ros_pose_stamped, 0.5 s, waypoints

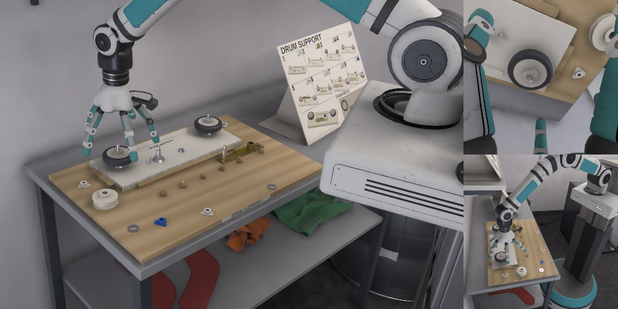R 712 -54 119, 0 0 -100, 83 55 0, 158, tips 0 -89 147, 106 -35 135, 52 72 147, -52 72 147, -108 -35 134. Base. Camera 43 900 748, 32 -81 -50, -91 -40 7
pose: {position: {x: 0.7122, y: -0.0539, z: 0.1186}, orientation: {x: -0.472, y: -0.882, z: 0.000, w: 0.000}}
gripper: {position: 0.1581}
thumb: {thumb_x: 0.0000, thumb_y: -0.0887, thumb_z: 0.1470}
index: {index_x: 0.1065, index_y: -0.0348, index_z: 0.1346}
middle: {middle_x: 0.0524, middle_y: 0.0721, middle_z: 0.1468}
ring: {ring_x: -0.0520, ring_y: 0.0717, ring_z: 0.1468}
little: {little_x: -0.1077, little_y: -0.0350, little_z: 0.1336}
base: {forward: 0.0000, left: 0.0000, turn_left: 0.000}

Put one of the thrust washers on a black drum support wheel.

pose: {position: {x: 0.7012, y: -0.0427, z: 0.1153}, orientation: {x: -0.472, y: -0.881, z: -0.013, w: -0.030}}
gripper: {position: 0.1452}
thumb: {thumb_x: 0.0000, thumb_y: -0.0777, thumb_z: 0.1468}
index: {index_x: 0.1128, index_y: -0.0369, index_z: 0.1294}
middle: {middle_x: 0.0476, middle_y: 0.0653, middle_z: 0.1466}
ring: {ring_x: -0.0471, ring_y: 0.0649, ring_z: 0.1466}
little: {little_x: -0.1126, little_y: -0.0361, little_z: 0.1293}
